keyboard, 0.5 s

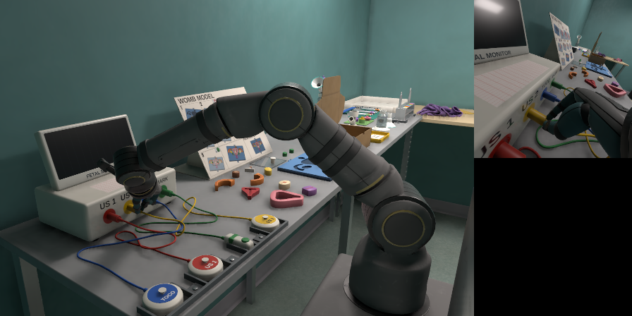R -233 377 815, -42 87 27, 54 0 84, 0, tips 12 32 103, 14 45 105, 5 38 53. Base. Camera 431, 0 29 96, 100 0 0

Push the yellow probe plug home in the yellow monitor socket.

> d6 r1 s3 thumb -3 -20 10 index -4 22 12
